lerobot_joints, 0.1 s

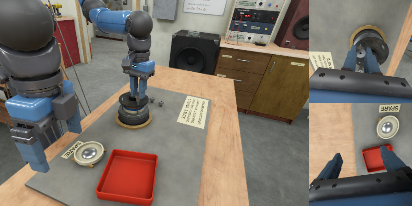R joints 35 16 100 0 -115 -35, 439 -465 1028, 0 0 -100, 0 100 0, 94. L joints -41 40 56 0 -95 113, 520 -163 1002, 0 0 -100, -95 30 0, 23. Torso joints 825. Base. Camera 655 -673 1287, -12 84 -52, 98 18 7
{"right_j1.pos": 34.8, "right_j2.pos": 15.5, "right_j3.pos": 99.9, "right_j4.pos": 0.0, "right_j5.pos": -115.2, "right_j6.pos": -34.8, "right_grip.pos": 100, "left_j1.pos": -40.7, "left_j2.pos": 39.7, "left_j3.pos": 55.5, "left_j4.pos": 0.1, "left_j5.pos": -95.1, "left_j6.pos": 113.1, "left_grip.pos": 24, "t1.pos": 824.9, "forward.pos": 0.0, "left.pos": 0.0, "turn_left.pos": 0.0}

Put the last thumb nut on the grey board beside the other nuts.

{"right_j1.pos": 34.7, "right_j2.pos": 15.5, "right_j3.pos": 100.0, "right_j4.pos": 0.0, "right_j5.pos": -115.3, "right_j6.pos": -34.8, "right_grip.pos": 100, "left_j1.pos": -39.9, "left_j2.pos": 36.4, "left_j3.pos": 63.0, "left_j4.pos": 0.1, "left_j5.pos": -99.3, "left_j6.pos": 105.3, "left_grip.pos": 0, "t1.pos": 824.8, "forward.pos": -0.1, "left.pos": 0.1, "turn_left.pos": 0.0}
